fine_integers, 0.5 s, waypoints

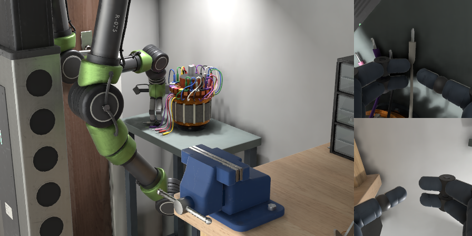R 391 -283 -2, 100 7 0, -7 100 1, 14, tips 0 -16 130, 12 15 131, -12 15 131. L 460 266 3, -14 -18 -97, 66 72 -23, 8, tips 0 13 129, 12 -12 131, -12 -12 131. Base. Camera -619 -1353 672, 55 77 -32, 81 -59 -1
39105,-28309,-165,-477,15725,564,1440,0,-1626,12993,1151,1538,13070,-1152,1511,13060,45952,26596,308,-11044,-28495,3380,800,0,1297,12924,1151,-1209,13050,-1151,-1217,13075,0,0,0

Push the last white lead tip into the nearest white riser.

39085,-28291,-145,-484,15723,558,1445,0,-1620,12999,1151,1527,13077,-1151,1522,13071,45432,26838,614,-10651,-28803,3521,1399,0,1649,12925,1152,-1409,13050,-1152,-1417,13075,-9,-5,1
